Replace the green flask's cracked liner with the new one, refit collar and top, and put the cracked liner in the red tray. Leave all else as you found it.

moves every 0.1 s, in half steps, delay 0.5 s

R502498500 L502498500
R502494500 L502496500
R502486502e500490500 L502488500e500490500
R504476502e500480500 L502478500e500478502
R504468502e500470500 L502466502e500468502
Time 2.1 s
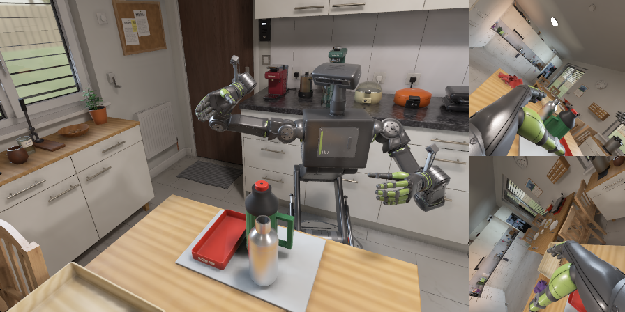C526 R484562462501513401402520502096t515488623i521606624m504606625r487607622l472604602e480604554 L604613424403502523523519595096t515512623i521394624m504394625r487393622l472396602e691671479

R502460500e500462500 L502460502e500462500
R502450500e502454500 L502452500e500456496
R502448500e502452500 L502448500e499454494
R504450502e502454502 L504452500e500456496
R502458502e500462500 L504460502e500462502
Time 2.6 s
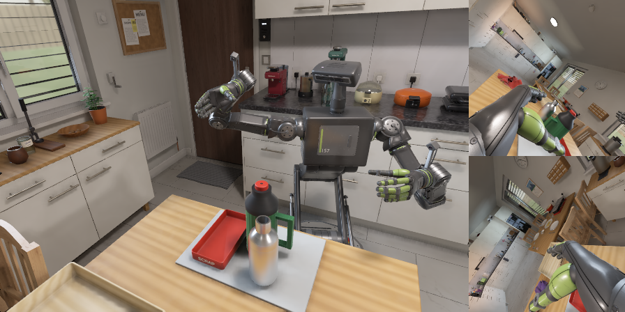C526 R484557462501513401402520502096t515488623i521606624m504606625r487607622l472604602e480599554 L604609424403502523523519595096t515512623i521394624m504394625r487393622l472396602e691667479

R502460502e500464500 L502460502e500462502
R502460502e500462500 L500460502e500460500
R502458502e500462500 L502460502e500460500
R504458500e500460500 L504458502e500460500
R504458500e500460500 L502460500e500460500
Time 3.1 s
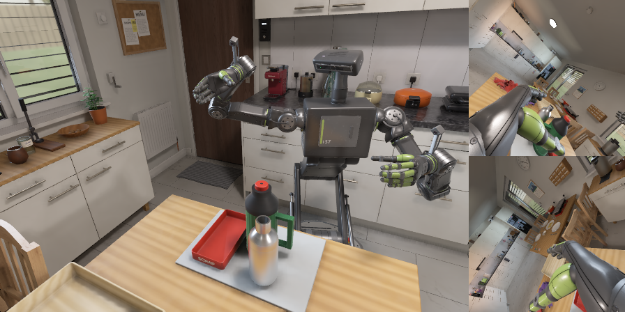C526 R484544462501513401402520502096t515488623i521606624m504606625r487607622l472604602e480586555 L605596424403503523523519595096t515512623i521394624m504394625r487393622l472396602e691655478

R504456502e500460500 L502458500e498460500
R502456502e500460500 L502458502e498460500
R502460502e500464500 L502460502e500462502
R502460502e500464500 L502460502e500460502
R502456504e500460500 L504456502e500458500
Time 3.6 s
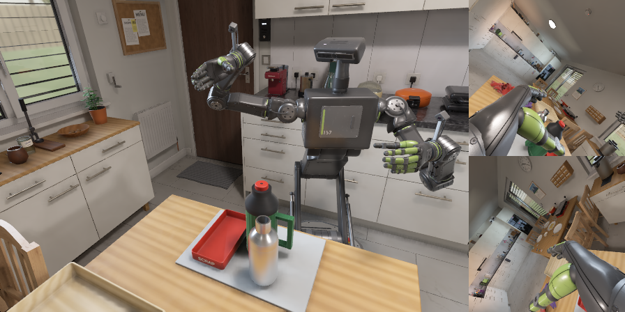C526 R484534461501513401402520502096t515488623i521606624m504606625r487607622l472604602e480575555 L604585424403503523523519595096t515512623i521394624m504394625r487393622l472396602e692644478

R504454504e500458500 L504454502e500458500
R504456502e500458500 L502456502e500458500
R504456502e500460500 L502458502e500460500
R502458502e500462500 L502460502e500462500
R502460502e500464500 L502462502e500462502
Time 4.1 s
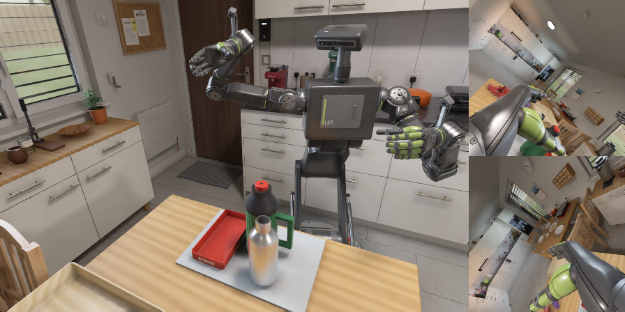C526 R484522462501513401402520502096t515488623i521606624m504606625r487607622l472604602e480564555 L604574424403503523523519595096t515512623i521394624m504394625r487393622l472396602e691633478

R502466504e498470498 L502468504e501464506
R504478504e498482498 L504478504e501476508
R504488504 L504488502e498488502
L502494502e498498500
Le500500498
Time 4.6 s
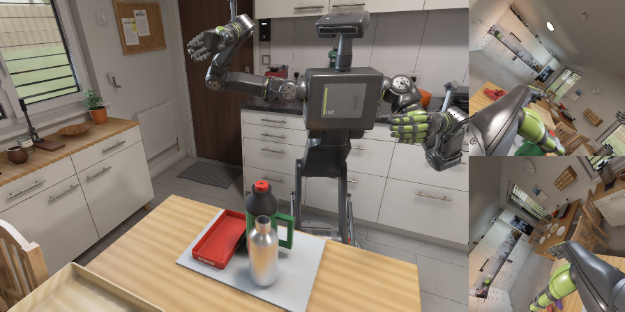C526 R484511461501513401402520502096t515488623i521606624m504606625r487607622l472604602e480553555 L604562424403503523523519595096t515512623i521394624m504394625r487393622l472396602e691621478

hold
hold
hold
B503496494
B510486480
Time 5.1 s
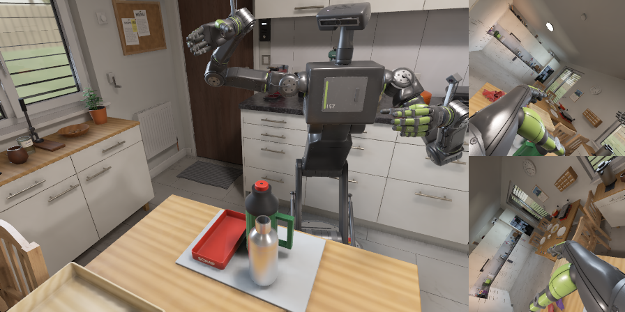C526 R484509462501513401402520502096t515488623i521606624m504606625r487607622l472604602e479550554 L604560424403502523523519595096t515512623i521394624m504394625r487393622l472396602e691618479

B519474463
B525463450
B530456440
B532453435
B531454437
B527459443
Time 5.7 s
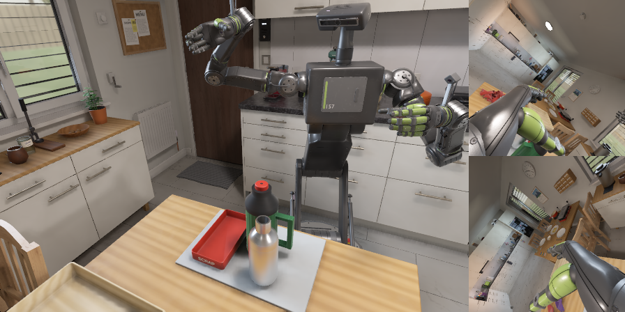C526 R479507466497512401402519506096t515488623i521606624m504606625r487607622l472604602e474550559 L598559423404502527527520594096t515512623i521394624m504394625r487393622l472396602e681618471

B521468455
B514479470
B507491487
hold
R512494495
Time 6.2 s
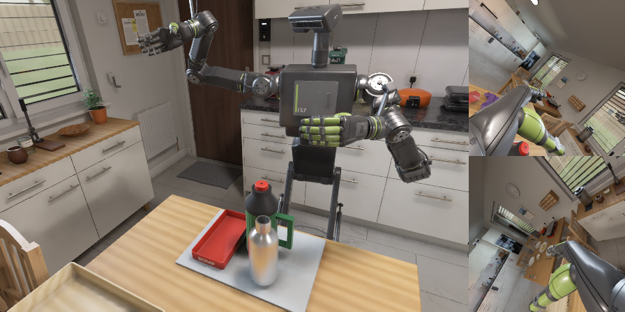C526 R432509486474513404406520528096t515488623i521606624m504606625r487607622l472604602e453551579 L538560417412503548548519586096t515512623i521394624m504394625r487393622l472396602e634618446

hold
hold
hold
hold
hold
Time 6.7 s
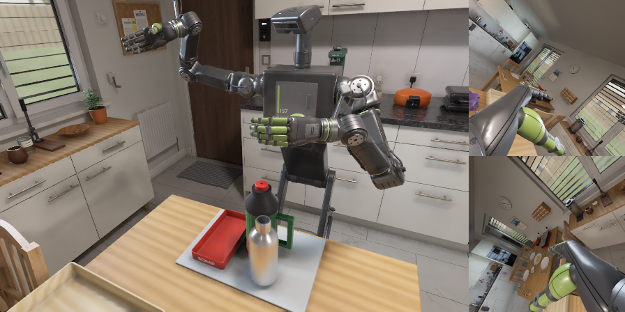C526 R422508496467513406408520535096t515488623i521606624m504606625r487607622l472604602e449549585 L523560420416502555554519582096t515512623i521394624m504394625r487393622l472396602e624618442

hold
hold
hold
Rt500497499i500504498m500501499
R500500502t499490495i500512494m500508496r500504498l500502499
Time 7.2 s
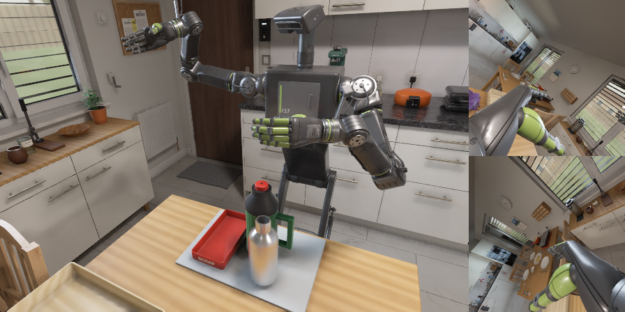C526 R421509496467513406408520535096t515488623i521606624m504606625r487607622l472604602e449550585 L521560420416503555554519582096t515512623i521394624m504394625r487393622l472396602e623618441

Rt499483490i500519488m500516490r500508495l499507495
Rt502480486i500520486m500517488r500518488l499513490
Rt500485488i500515487m500516488r500519486l499515487
Rt501491492m500510492l498515486
Rt498497496i500504496m500506495r500508493
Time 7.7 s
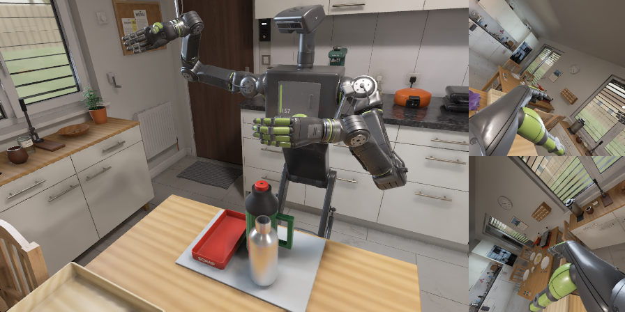C526 R422508496467513406408520535096t515487623i521606624m504607625r487607622l472604602e449550585 L522560420416503555554519582096t515512623i521394624m504394625r487393622l472396602e623618441

hold
Rt500500499l499503496
hold
L504494504504502502500
L507492505509504505500
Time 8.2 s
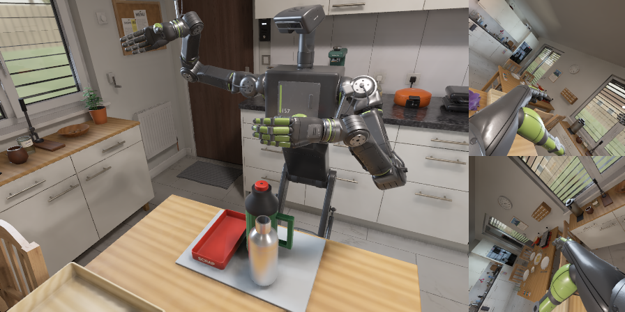C526 R422509496467513406408520535096t515464607i521629608m504629610r487628607l470621588e449550585 L522560420416502555554519582096t515512623i521394624m504394625r487393622l472396602e623618441

L509488505511506507500e504500500
L511484507515508509500e508498499
L513482507521508510500e508498499
L515478507525510512500e508500501
L517474506530512515500e508500501
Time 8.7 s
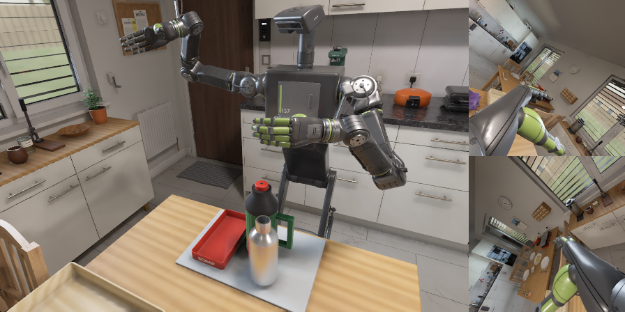C526 R421509496467513406408520535096t515464606i521630607m504630608r487631604l470624585e449550585 L522559420417501555555518582096t515512623i521394624m504394625r487393622l472396602e622618442

L520472504536514517500e510500503
L524470500540516516500e512500503
L528468495544518518500e512500501
L531466491548520520500e512502503
L535466485552520521500e514500503
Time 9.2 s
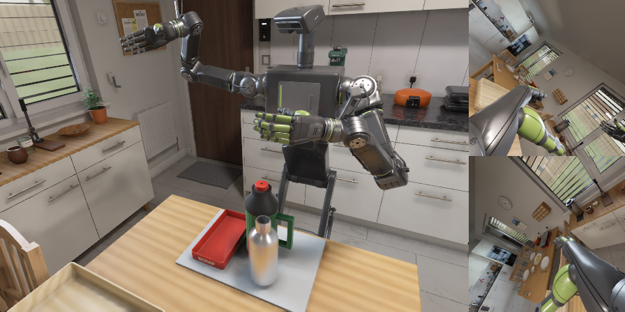C526 R421509496467513406408520535096t515464606i521630607m504630608r487631604l469624585e449550585 L525554422422482560560508580096t515512623i521394624m504394625r487393622l472396602e625618442

L536466477556520523500e516500504
L537472470560522522500e515500505
L541476462564524522500e516500504
L542480452569526524500e516500504
L539488444573526523500e516500504
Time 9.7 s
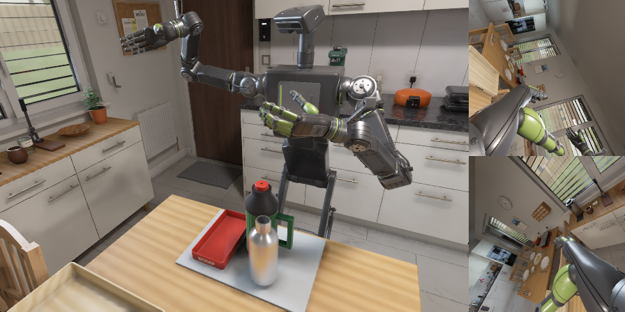C526 R421509496467513406408520535096t515464606i521630607m504630608r487631604l469624585e449550585 L532544420439445556573488568096t515512623i521394624m504394625r487393622l472396602e629618442

L538498438576526523500e518500504
L536510434579526525500e521500506
L534520431581528525500
L529534427585528524500
L525548427587528524500
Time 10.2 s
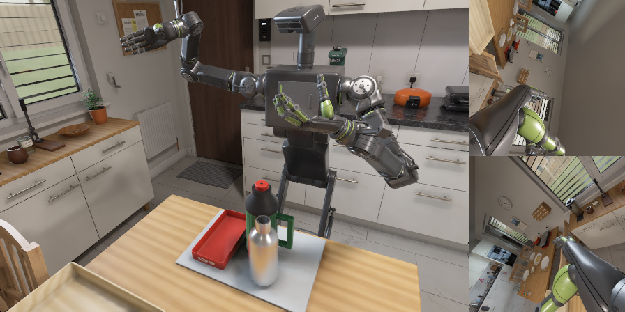C526 R421509496467513406408520535096t515464606i521630607m504630608r487631604l469624584e449550585 L543536408464409521589473536096t515512623i521394624m504394625r487393622l472396602e634618444

L522560434588528522500
L517570442590528522500
L511580451590526522500e523494506
L507588463590526522500e519498506
L500598476594526521500e521496506
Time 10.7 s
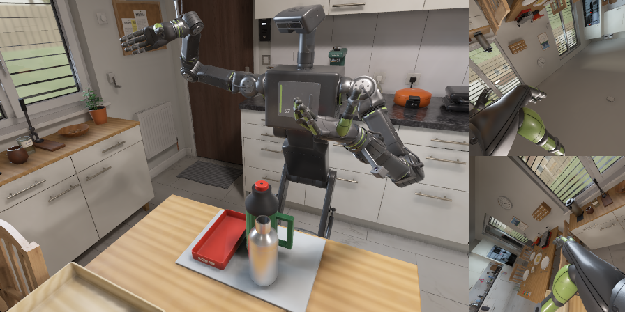C526 R422509496467513406408520535096t515464606i521630607m504630608r487631604l469624584e449550585 L552543386482413454598484492096t515512623i521394624m504394625r487393622l472396602e639617445

L497598490594524521500e521494506
L498596504592524521500e521492506
L500594516592522519500e523492506
L502588524592520521500e521492506
L507582527595516523500
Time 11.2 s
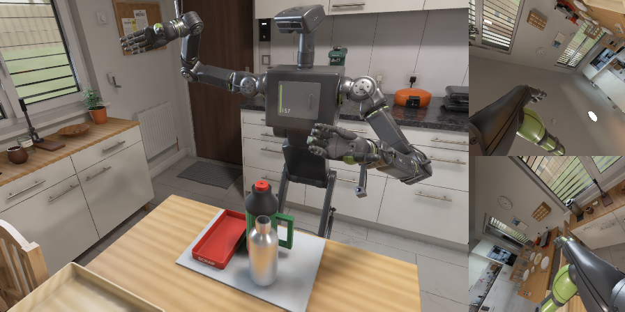C526 R422509496467513406408520535096t515464606i521630607m504630608r487631604l469624584e449551585 L555567370476472407592523469096t515512623i521394624m504394625r487393622l472396602e646616447

L515572529595512523500
L521560528591508526500
L525550528589504528500e523494512
L525538530587502528500e523492510
L525526528585500526500e521492510
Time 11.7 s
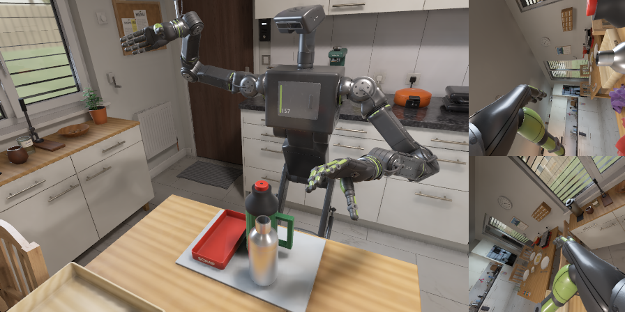C526 R422509496467513406408520535096t515464606i521630607m504630608r487631604l469624584e449550585 L553596373455545423578562490096t515512623i521394624m504394625r487393622l472396602e652614449

L525514526579500527500e519492508
L524508524573500525500e519492508
L524500522567500524500e517492508
R502496502 L524494520562500522500e515492507
L523490514558500521500e513494505
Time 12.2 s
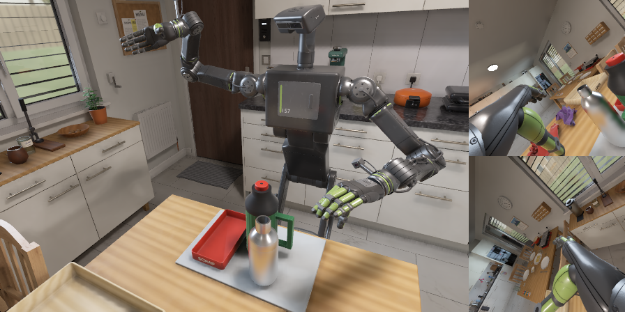C526 R422509496467513406408520535096t515464606i521630607m504630608r487631604l469624584e449550585 L558612383435573481561566544096t515512623i521394624m504394625r487393622l472396602e658612452

L521488512552500521500e511494505
L521484510546500520500e511494505
L519484506542502516500e508494503
L516484504536502515500e508494501
L516486504529500513500
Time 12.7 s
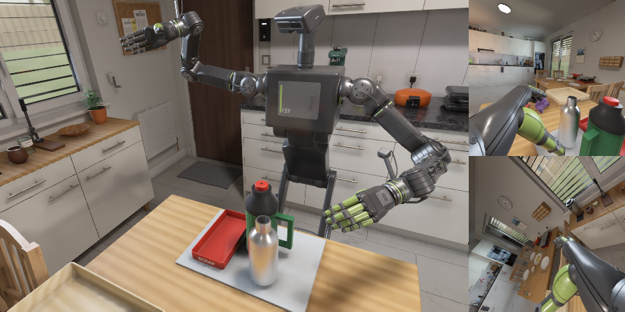C526 R422508496467513406408520535096t515464606i521630607m504630608r487631604l469624584e449550585 L563612391419553525549536579096t515512623i521394624m504394625r487393622l472396602e663610454

L514488503525500510500
L510488503519502508500
L508492501513502505500
L506496501506500503500
L502496502502500502500
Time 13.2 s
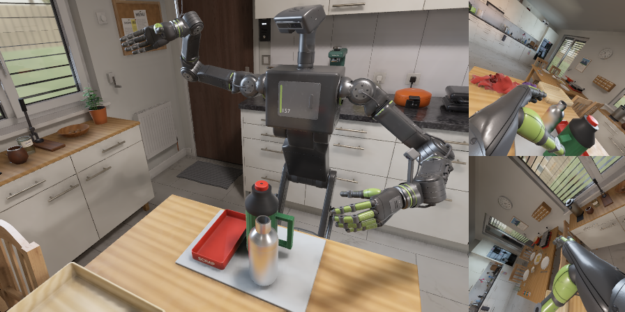C526 R422509496467513406408520535096t515464606i521630607m504630608r487631604l469624584e449550585 L568608393413525542546510588096t515512623i521394624m504394625r487393622l472396602e665608455

hold
hold
hold
hold
L502498502
